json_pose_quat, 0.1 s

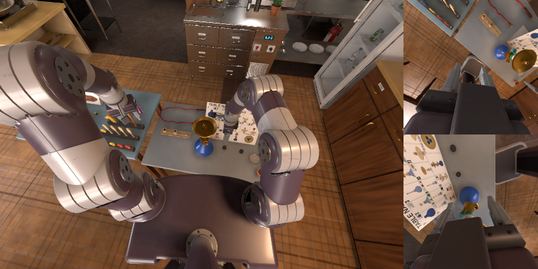R 449 -121 354, 0 0 -100, -99 14 0, 76. L 376 315 581, 14 4 -99, 37 -93 1, 46. Base. Camera 9 3 1115, 49 2 -87, 4 -100 0
{"right": {"position": [0.449, -0.121, 0.354], "rotation": [0.001, -0.654, 0.756, 0.002], "gripper": 0.076}, "left": {"position": [0.376, 0.315, 0.581], "rotation": [0.008, -0.980, -0.188, -0.071], "gripper": 0.046}, "base": [0.000, 0.000, 0.000]}

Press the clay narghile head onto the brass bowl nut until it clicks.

{"right": {"position": [0.428, -0.169, 0.328], "rotation": [0.000, -0.661, 0.750, -0.001]}, "left": {"rotation": [0.009, -0.980, -0.188, -0.071]}}
